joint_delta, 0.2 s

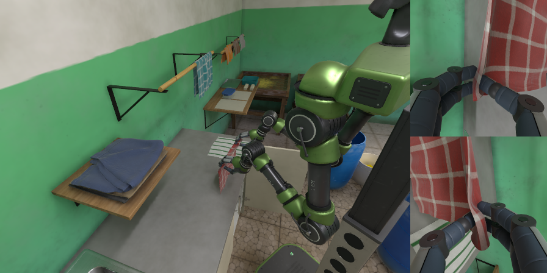R joints -26 6 113 8 -100 -6, 554 58 1116, 67 55 -50, 45 23 86, 0, tips 0 -6 146, 12 6 148, -12 6 148. L joints -1 -22 139 -2 -96 20, 454 252 1117, 84 23 -49, -44 -23 -87, 0, tips 0 6 142, 12 -9 145, -12 -9 145. Torso joints 784. Base. Camera -168 761 1838, 69 -46 -56, -58 -81 -5

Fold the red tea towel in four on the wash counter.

R498523496494468519501t500526484i500478488m500479489 L525533502513453473500t500485493i500514494m500515493 B500500500
